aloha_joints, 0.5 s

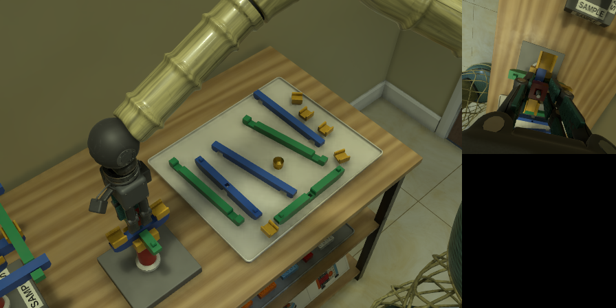R joints 115 -2 51 76 -52 -63 -1, 806 176 241, 1 -1 -100, 86 -50 1, 29. Torso joints 705. Base. Camera 420 650 1147, 22 -59 -78, -94 -34 0
[2.007, -0.027, 0.889, 1.318, -0.913, -1.101, -0.016, 0.26, 0.705, 0.000, 0.000, 0.000]

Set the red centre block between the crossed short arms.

[1.971, -0.034, 0.876, 1.315, -0.937, -1.071, -0.005, 0.18, 0.705, 0.000, 0.000, 0.000]
